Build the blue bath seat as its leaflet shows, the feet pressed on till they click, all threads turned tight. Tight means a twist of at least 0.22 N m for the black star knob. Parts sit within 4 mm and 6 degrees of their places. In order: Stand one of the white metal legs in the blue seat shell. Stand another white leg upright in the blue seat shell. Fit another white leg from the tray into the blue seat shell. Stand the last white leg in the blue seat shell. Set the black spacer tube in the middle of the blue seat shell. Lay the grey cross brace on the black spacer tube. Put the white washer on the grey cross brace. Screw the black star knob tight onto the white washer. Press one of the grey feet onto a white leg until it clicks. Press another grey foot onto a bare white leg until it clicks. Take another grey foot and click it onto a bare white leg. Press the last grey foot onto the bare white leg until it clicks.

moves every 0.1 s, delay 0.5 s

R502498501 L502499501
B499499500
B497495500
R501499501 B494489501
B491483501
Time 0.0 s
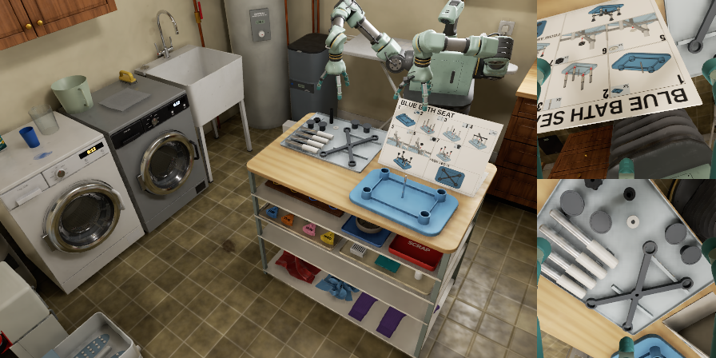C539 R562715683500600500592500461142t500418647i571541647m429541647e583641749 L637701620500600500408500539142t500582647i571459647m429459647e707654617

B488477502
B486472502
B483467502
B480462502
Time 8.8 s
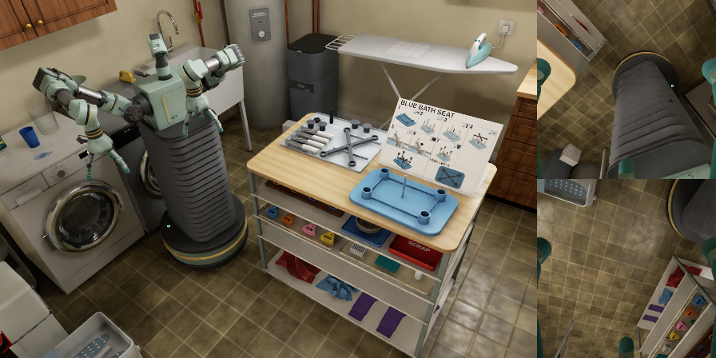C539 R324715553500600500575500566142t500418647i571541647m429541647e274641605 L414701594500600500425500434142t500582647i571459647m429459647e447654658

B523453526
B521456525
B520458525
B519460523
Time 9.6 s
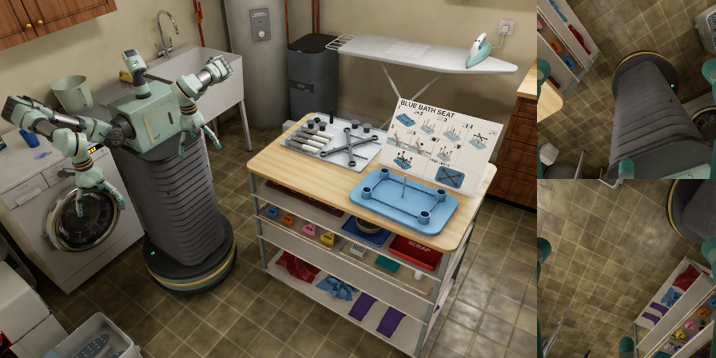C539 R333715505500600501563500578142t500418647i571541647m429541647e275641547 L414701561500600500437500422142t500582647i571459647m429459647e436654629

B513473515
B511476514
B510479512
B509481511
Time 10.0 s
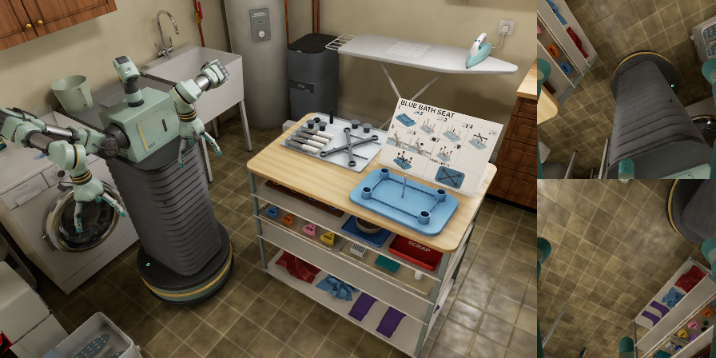C539 R339715487500600500558500582142t500418647i571541647m429541647e278641522 L416701548500600500443500418142t500582647i571459647m429459647e433654616

B508484509
B506487508
B504490506
B503493504
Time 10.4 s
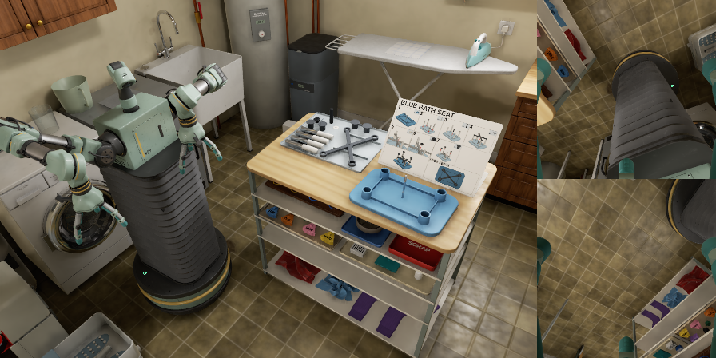C539 R342715477500600500554500584142t500418647i571541647m429541647e280641511 L417701540500600500446500416142t500582647i571459647m429459647e432654610

B502496502
B502498501
B504498503
B508495506
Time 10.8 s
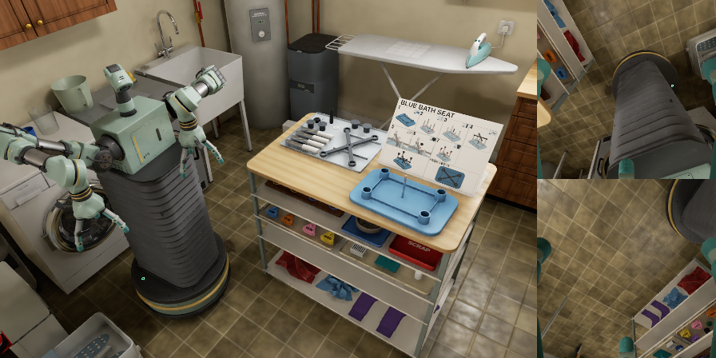C539 R345715470500600500552500585142t500418647i571541647m429541647e283641501 L418701536500600500448500415142t500582647i571459647m429459647e431654605

B514492510
B520488513
B525485517
B530482521
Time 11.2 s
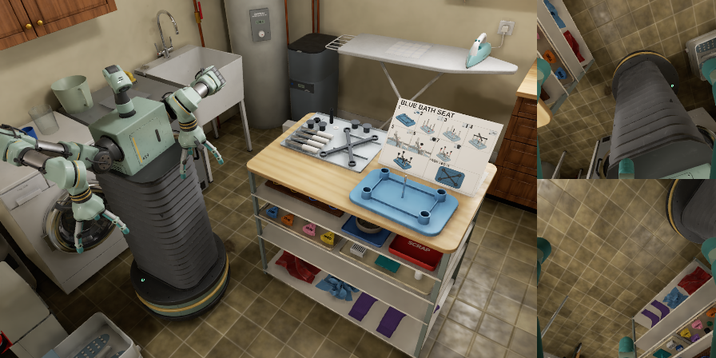C539 R346715468500600500552500586142t500418647i571541647m429541647e283641499 L419701535500600500449500414142t500582647i571459647m429459647e431654603

B535480524
B540478527
B544476530
B548474533
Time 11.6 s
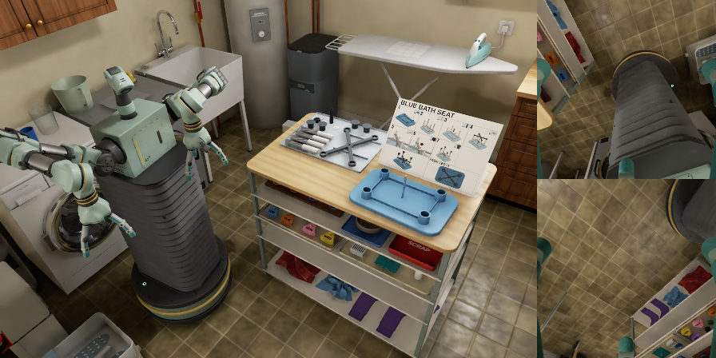C539 R354714462500600500549500587142t500418647i571541647m429541647e290641492 L424701531500600500451500413142t500582647i571459647m429459647e433654600

B551472535
B554470537
B557469538
B559468540
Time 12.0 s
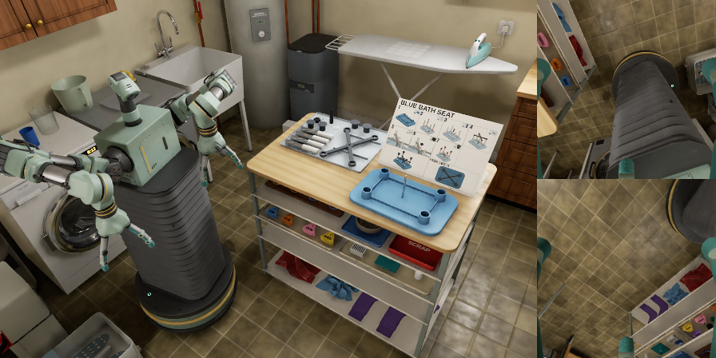C539 R373715449500600500542500591142t500418647i571541647m429541647e306641475 L439701522500600500458500409142t500582647i571459647m429459647e442654593

B561467541
B562466542
B562466542
B562467542
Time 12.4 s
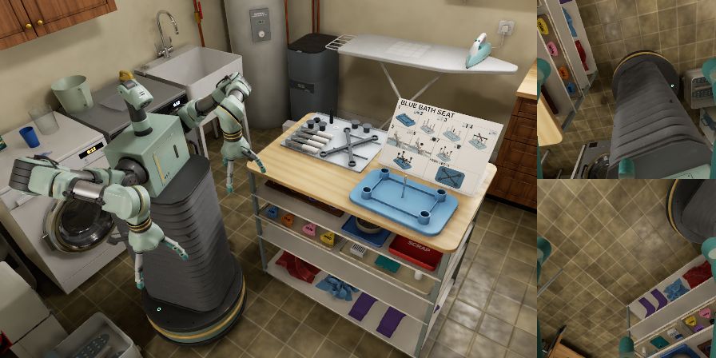C539 R403715432500600500533500595142t500418647i571541647m429541647e332641452 L460701512500600500468500405142t500582647i571459647m429459647e456654583

B561467542
B560467541
B558468540
B557469538
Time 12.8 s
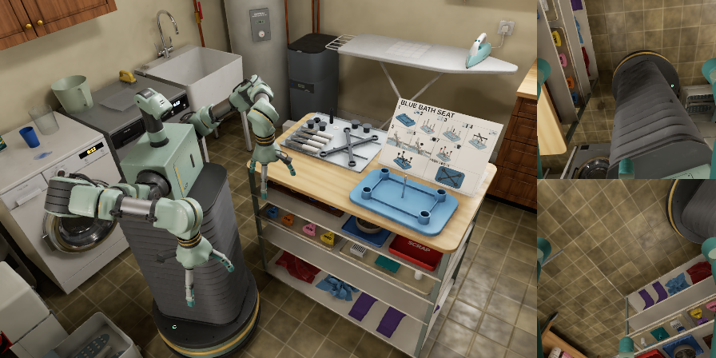C539 R444715415500600500519500598142t500418647i571541647m429541647e375641423 L490701502500600500481500402142t500582647i571459647m429459647e478654571

B554471537
B551472535
B547474532
B543476529
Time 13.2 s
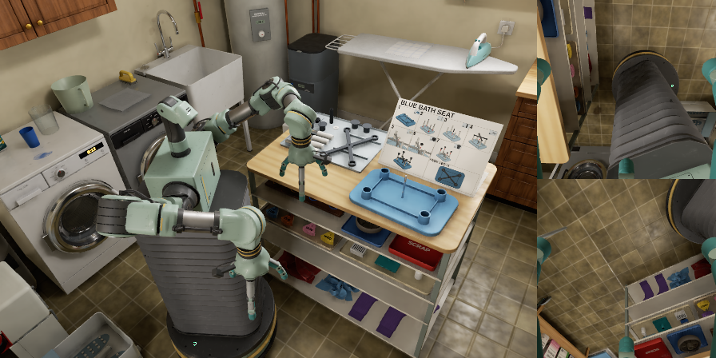C539 R478715407500600500509500600142t500418647i571541647m429541647e404641408 L514701498500600500491500400142t500582647i571459647m429459647e492654566

B539478527
B534480524
B530483520
B525486516
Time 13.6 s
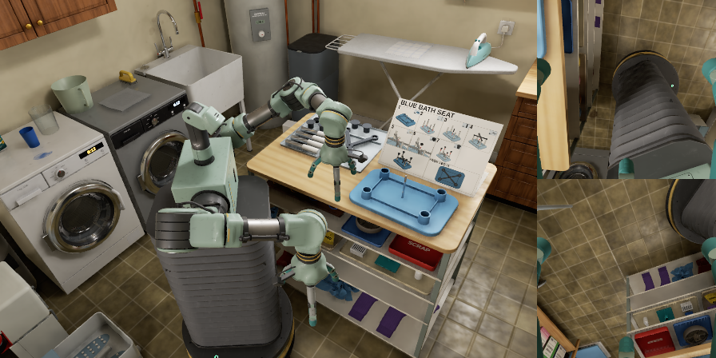C539 R512715401500600500498500600142t500418647i571541647m429541647e439641395 L538701496500600500502500400142t500582647i571459647m429459647e510654561

B519489513
B513492510
B508496506
hold
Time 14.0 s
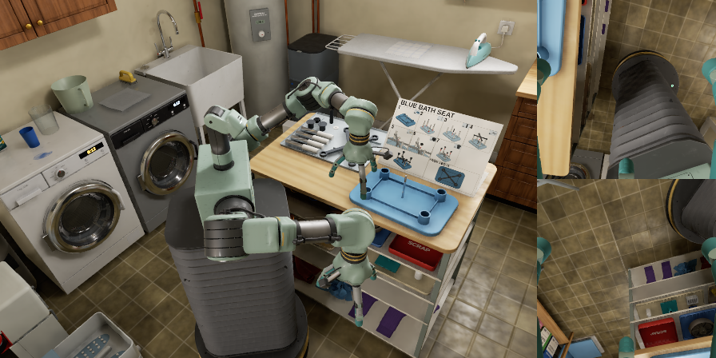C539 R539715399500600500490500599142t500418647i571541647m429541647e470641386 L557701496500600500510500401142t500582647i571459647m429459647e525654559

hold
hold
hold
hold
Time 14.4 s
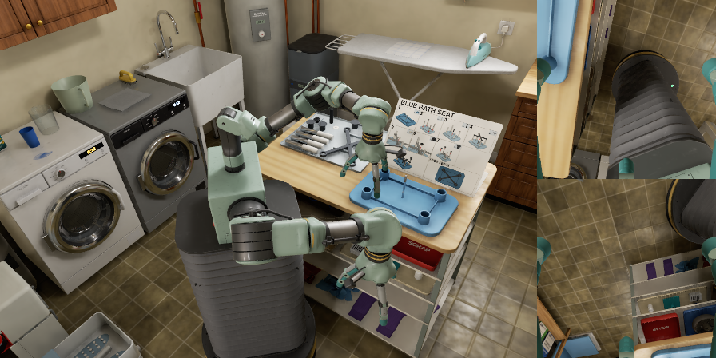C539 R548715399500600500487500599142t500418647i571541647m429541647e480641384 L564701497500600500513500401142t500582647i571459647m429459647e530654558

hold
hold
hold
hold
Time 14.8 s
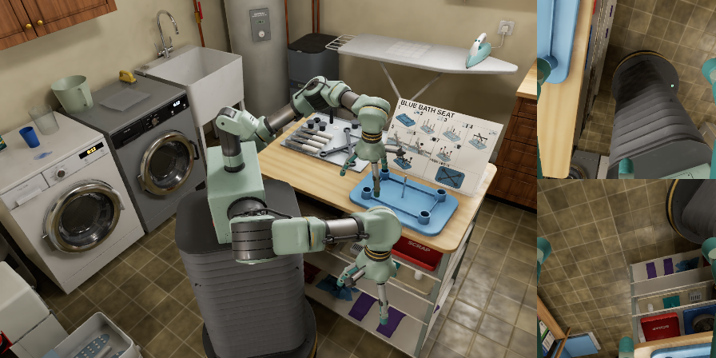C539 R548714400500600500487500599142t500418647i571541647m429541647e480641384 L563701497500600500513500401142t500582647i571459647m429459647e530654558

R498501501 L498501501
R499507501e504509500 L499507501e501509497
R499516501e504518500 L499516501e501518497
R499524501e504526500 L499525501e501527498
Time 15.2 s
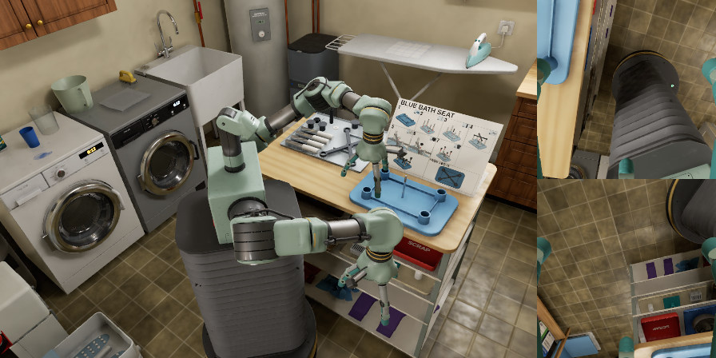C539 R548715400500600500487500599142t500418647i571541647m429541647e481641384 L564701497500600500513500401142t500582647i571459647m429459647e530654558

R499530501e504530499 L499531501e502532499
R499531501e504531499 L498532501e502532499
R499531501e504531499 L498531501e502532499
R498528501e503530500 L498528501e501530498
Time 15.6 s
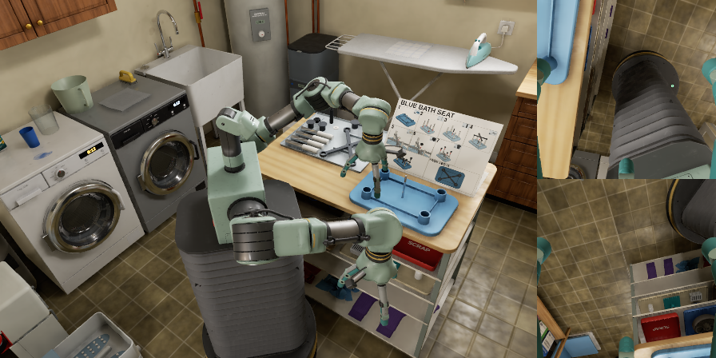C539 R548716400500600500487500599142t500418647i571541647m429541647e481642384 L564702497500600500513500401142t500582647i571459647m429459647e530655558

R498527501e503529500 L499528501e501530498
R498525501e503528500 L499526501e500528497
R499525501e503528500 L499525501e500528497
R499525501e503528500 L498525501e500528498
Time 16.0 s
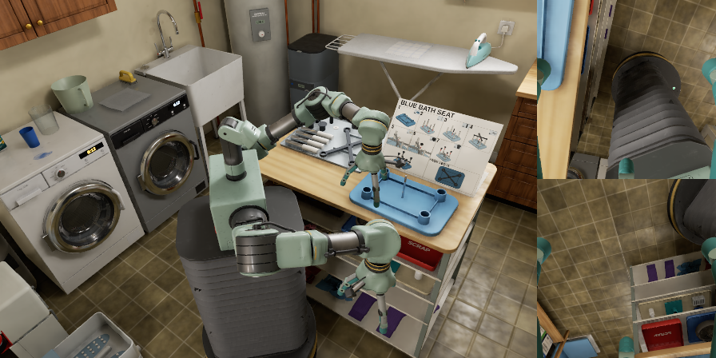C539 R548727400500600500487500599142t500418647i571541647m429541647e481653384 L564714497500600500513500401142t500582647i571459647m429459647e531666558

R499525500e503528500 L498525501e500528498
R499521501e502526502 L498521501e499526497
R499514501e502520502 L499514501e498519496
hold
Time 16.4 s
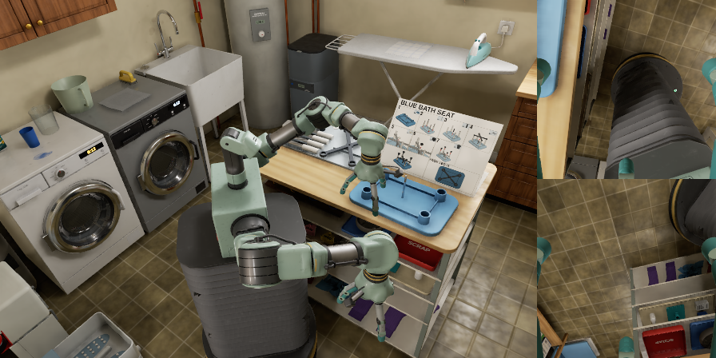C539 R548735400500600500487500599142t500418647i571541647m429541647e481660384 L564722497500600500513500401142t500582647i571459647m429459647e531673558

hold
hold
hold
hold
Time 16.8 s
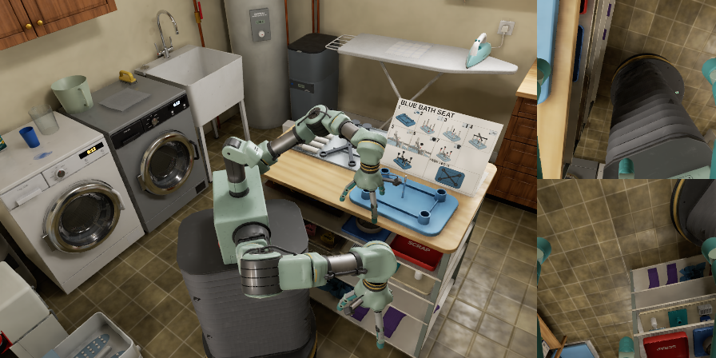C539 R548744400500600500487500599142t500418647i571541647m429541647e481669384 L564730497500600500513500401142t500582647i571459647m429459647e531682558

L496501510500496500500t500495500i495503500m505503500
L492501521499491499500t500488500i489506500m511506500
L488502536499485499500t500488500i490506500m510506500
L484503546498480499500t500491500i491505500m509505500
L482504553498477499500t500494500i490506500m510506500
